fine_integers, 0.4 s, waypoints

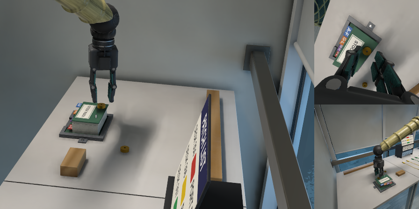R 584 -77 101, 1 -1 -100, 98 19 1, 36. Base. Camera 699 -1526 698, 3 92 -39, 100 -1 6
58372,-7716,10105,19875,24158,-23,3608,0,0,0

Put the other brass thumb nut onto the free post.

60461,-12035,10177,9023,30035,-74,4111,-9,1,1
